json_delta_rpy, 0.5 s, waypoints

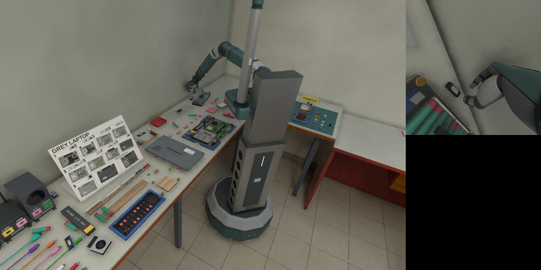R 708 279 876, 31 -30 -90, 55 83 -8, 12, tips 15 27 124, 16 65 125, 7 43 74. Base. Camera -1094 695 1737, 78 -24 -58, -25 -97 5

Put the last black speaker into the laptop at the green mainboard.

{"arm": {"position": {"x": -0.2, "y": 0.0, "z": -21.0}, "rotation": {"roll": -0.6, "pitch": -2.0, "yaw": 1.5}, "grip": 0.13, "thumb": {"thumb_x": -0.1, "thumb_y": 0.1, "thumb_z": 0.2}, "index": {"index_x": -0.1, "index_y": 1.3, "index_z": 0.2}, "middle": {"middle_x": 0.0, "middle_y": 0.0, "middle_z": 0.4}}, "base": {"forward": -0.1, "left": 0.0, "turn_left": 0.0}}
